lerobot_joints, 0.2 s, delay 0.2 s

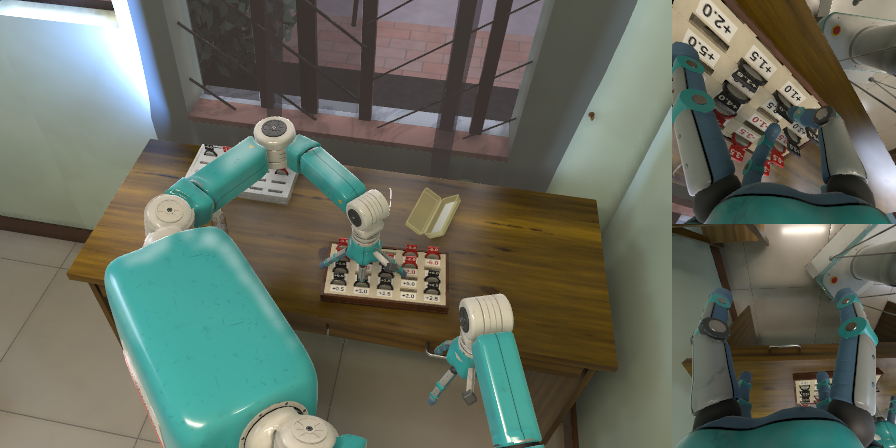R joints 74 71 -42 119 102 -107 -23, 397 -278 181, 0 0 -100, 0 100 0, 126, tips 0 -73 123, 72 0 123, 0 72 123, -72 0 123. L joints 90 42 -73 106 -88 89 -46, 424 93 77, -1 1 -100, -63 -78 0, 16, tips 0 15 123, 94 0 110, 0 -15 123, -95 0 110. Torso joints 305. Base. Camera -80 -592 1197, 35 56 -75, 85 -53 0
{"right_j1.pos": 74.4, "right_j2.pos": 70.8, "right_j3.pos": -41.8, "right_j4.pos": 119.3, "right_j5.pos": 102.4, "right_j6.pos": -107.4, "right_j7.pos": -23.2, "right_grip.pos": 100, "right_thumb_x.pos": 0.0, "right_thumb_y.pos": -72.6, "right_thumb_z.pos": 123.2, "right_index_x.pos": 72.4, "right_index_y.pos": 0.0, "right_index_z.pos": 123.3, "right_middle_x.pos": 0.0, "right_middle_y.pos": 72.4, "right_middle_z.pos": 123.3, "right_ring_x.pos": -72.4, "right_ring_y.pos": 0.0, "right_ring_z.pos": 123.3, "left_j1.pos": 89.7, "left_j2.pos": 41.6, "left_j3.pos": -72.8, "left_j4.pos": 106.2, "left_j5.pos": -88.2, "left_j6.pos": 89.2, "left_j7.pos": -46.0, "left_grip.pos": 13, "left_thumb_x.pos": 0.0, "left_thumb_y.pos": 14.7, "left_thumb_z.pos": 123.0, "left_index_x.pos": 94.4, "left_index_y.pos": 0.0, "left_index_z.pos": 110.0, "left_middle_x.pos": 0.0, "left_middle_y.pos": -14.8, "left_middle_z.pos": 123.3, "left_ring_x.pos": -94.8, "left_ring_y.pos": 0.0, "left_ring_z.pos": 109.9, "t1.pos": 304.7, "forward.pos": 0.0, "left.pos": 0.0, "turn_left.pos": 0.0}

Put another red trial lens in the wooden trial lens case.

{"right_j1.pos": 74.5, "right_j2.pos": 70.8, "right_j3.pos": -41.8, "right_j4.pos": 119.3, "right_j5.pos": 102.4, "right_j6.pos": -107.5, "right_j7.pos": -23.1, "right_grip.pos": 100, "right_thumb_x.pos": 0.0, "right_thumb_y.pos": -72.5, "right_thumb_z.pos": 123.2, "right_index_x.pos": 72.3, "right_index_y.pos": 0.0, "right_index_z.pos": 123.3, "right_middle_x.pos": 0.0, "right_middle_y.pos": 72.3, "right_middle_z.pos": 123.3, "right_ring_x.pos": -72.3, "right_ring_y.pos": 0.0, "right_ring_z.pos": 123.3, "left_j1.pos": 89.3, "left_j2.pos": 50.5, "left_j3.pos": -69.9, "left_j4.pos": 110.8, "left_j5.pos": -85.0, "left_j6.pos": 91.0, "left_j7.pos": -50.5, "left_grip.pos": 13, "left_thumb_x.pos": 0.0, "left_thumb_y.pos": 15.0, "left_thumb_z.pos": 123.0, "left_index_x.pos": 95.5, "left_index_y.pos": 0.0, "left_index_z.pos": 108.9, "left_middle_x.pos": 0.0, "left_middle_y.pos": -15.2, "left_middle_z.pos": 123.3, "left_ring_x.pos": -95.7, "left_ring_y.pos": 0.0, "left_ring_z.pos": 109.2, "t1.pos": 304.8, "forward.pos": -0.3, "left.pos": 0.0, "turn_left.pos": 0.0}
